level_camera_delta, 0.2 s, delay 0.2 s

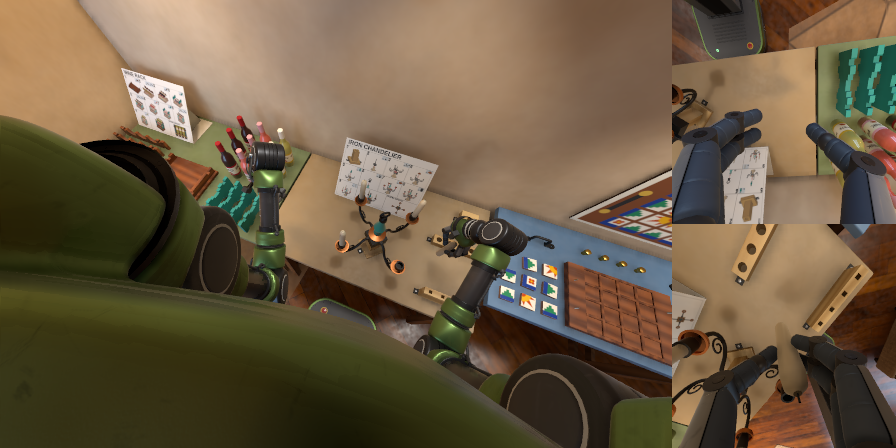R 388 735 255, 2 100 -5, 30 -6 -95, 12, tips 0 -14 145, 12 16 146, -12 15 147. L -230 681 436, 3 100 -3, -83 4 56, 48, tips 0 33 146, 12 -32 147, -12 -32 146. Base. Camera 1828, 0 91 42, 100 0 0

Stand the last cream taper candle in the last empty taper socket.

R386468466499470500488t500512495i500490496m500489496 L500500500500500500501t500500500i500500500m500499500 B500500500
